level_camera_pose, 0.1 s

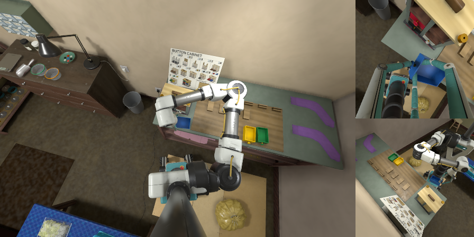R -32 856 299, 8 96 28, 99 -5 -14, 31, tips 0 -17 200, 21 12 200, -21 12 199. Base. Camera 1031, 0 94 35, 100 0 0
R492714325508596528599495486031t500500500i500500500m500500500 B500500500

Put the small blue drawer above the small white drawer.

R484719325508596528595484526016t500514496i498490498m502490498
